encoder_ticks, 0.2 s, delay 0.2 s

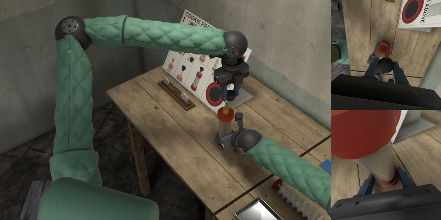R joints 96 9 -104 100 -105 28 -156, 685 357 27, 15 75 -64, 98 -19 0, 60. L joints -37 126 46 109 117 -83 -53, 700 362 234, 0 0 -100, 100 -8 0, 40. Torso joints 486. Base. Camera 34 -368 1117, 35 63 -69, 84 -54 -7
3142,2146,865,3182,855,2363,270,60,1625,3480,2570,3290,3375,1103,1449,40,486,0,0,2048

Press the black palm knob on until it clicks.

3142,2146,865,3183,852,2363,271,50,1634,3469,2565,3310,3372,1100,1457,31,486,0,0,2048
